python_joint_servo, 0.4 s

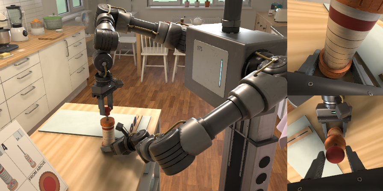R joints 110 25 -107 111 -76 14 -137, 490 -176 189, 0 0 -100, 75 67 0, 47. L joints 67 4 -121 92 17 -35 -103, 490 -176 17, 46 -78 -42, -86 -51 0, 65. Torso joints 784. Base. Camera 705 816 696, -33 -85 -41, -93 37 -2
right.servo_j([1.918, 0.440, -1.872, 1.937, -1.319, 0.238, -2.391])
right.gripper.move(0.047)
left.servo_j([1.168, 0.071, -2.105, 1.614, 0.293, -0.606, -1.801])
left.gripper.move(0.065)
torso.move(0.784)
base.move(0.000, 0.000, 0.000)

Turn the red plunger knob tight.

right.servo_j([1.919, 0.440, -1.873, 1.939, -1.318, 0.238, -2.428])
right.gripper.move(0.036)
left.servo_j([1.168, 0.072, -2.105, 1.616, 0.296, -0.607, -1.804])
left.gripper.move(0.055)
